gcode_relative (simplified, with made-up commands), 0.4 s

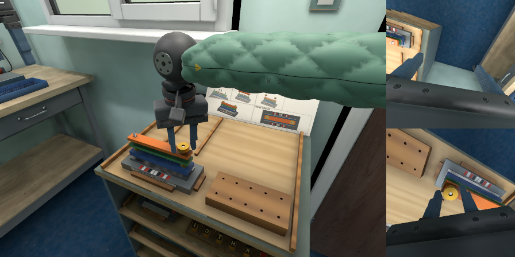R 641 -3 129, 0 0 -100, -58 82 0, 38. L 589 404 324, 0 0 -100, 0 100 0, 110. Base. Camera 309 -170 431, 76 32 -56, 37 -93 -3

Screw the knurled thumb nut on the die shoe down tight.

T1 G91 G1 X-0.8 Y-0.3 Z-0.3 A0.0 B0.0 C0.3 S16.2
